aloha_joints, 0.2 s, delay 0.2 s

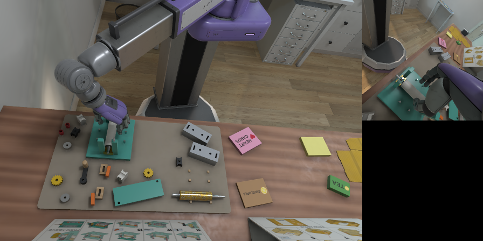R joints 53 84 182 16 -103 -136, 433 -459 105, -4 -21 -98, 9 97 -21, 39, tips 15 21 122, 21 75 123, 4 74 123, -13 75 120, -28 76 107. Torso joints 697. Base. Camera 885 -457 766, -52 28 -81, 23 96 18
[0.928, 1.461, 0.182, 0.284, -1.792, -2.378, 0.42, 0.015, 0.021, 0.122, 0.021, 0.075, 0.123, 0.004, 0.074, 0.123, -0.013, 0.075, 0.120, -0.028, 0.076, 0.107, 0.697, 0.000, 0.000, 0.000]

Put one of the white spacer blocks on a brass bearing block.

[0.927, 1.488, 0.181, 0.285, -1.819, -2.369, 0.41, 0.015, 0.020, 0.122, 0.021, 0.074, 0.123, 0.004, 0.074, 0.123, -0.012, 0.075, 0.120, -0.028, 0.077, 0.107, 0.697, 0.000, 0.000, 0.000]
